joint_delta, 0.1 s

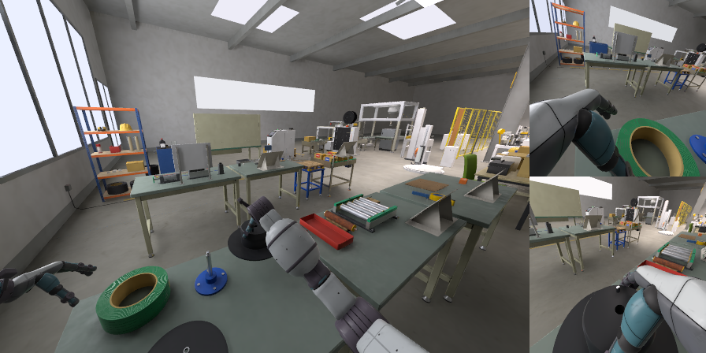R joints 52 24 -24 92 6 -89 82, 864 -269 224, 37 25 -89, 57 -82 0, 119, tips 21 -22 147, 30 138 149, 5 137 150. L joints 52 48 -29 71 86 -53 14, 835 403 172, 6 -65 -76, -100 -9 -1, 119, tips 21 14 152, 30 -130 154, 6 -130 154. Torso joints 554. Base. Camera 137 -34 738, 89 -35 -31, -36 -93 0

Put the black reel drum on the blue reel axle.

R525481486523511463485500t501518505i499480506m501490502 L506472499431519495424500t500500500m500500500 T501 B500500500
